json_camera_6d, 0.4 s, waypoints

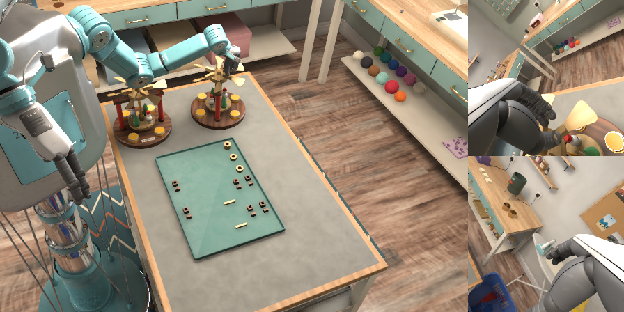R -292 33 766, -4 69 73, 71 54 -46, 96, tips 15 -12 123, 21 106 124, 4 106 125. L -15 -317 1655, -10 65 75, -48 63 -61, 18, tips 15 -30 124, 24 -63 125, 6 -64 126. Base. Camera 1208, 4 -68 -73
{"right": {"position": [-0.292, 0.033, 0.766], "rotation": [0.708, -0.493, 0.506, 0.705, 0.536, -0.464], "gripper": 0.096, "thumb": [0.015, -0.012, 0.123], "index": [0.021, 0.106, 0.124], "middle": [0.004, 0.106, 0.125]}, "left": {"position": [-0.015, -0.317, 1.655], "rotation": [0.874, 0.416, -0.249, -0.475, 0.632, -0.612], "gripper": 0.018, "thumb": [0.015, -0.030, 0.124], "index": [0.024, -0.063, 0.125], "middle": [0.006, -0.064, 0.126]}, "base": [0.000, 0.000, 0.000]}

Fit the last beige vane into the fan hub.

{"right": {"position": [-0.292, 0.033, 0.766], "rotation": [0.708, -0.493, 0.506, 0.705, 0.536, -0.464], "gripper": 0.096, "thumb": [0.015, -0.012, 0.123], "index": [0.021, 0.106, 0.124], "middle": [0.004, 0.106, 0.125]}, "left": {"position": [-0.020, -0.342, 1.610], "rotation": [0.874, 0.416, -0.249, -0.475, 0.631, -0.614], "gripper": 0.029, "thumb": [0.015, -0.022, 0.124], "index": [0.024, -0.071, 0.125], "middle": [0.006, -0.072, 0.126]}, "base": [0.000, 0.000, 0.000]}
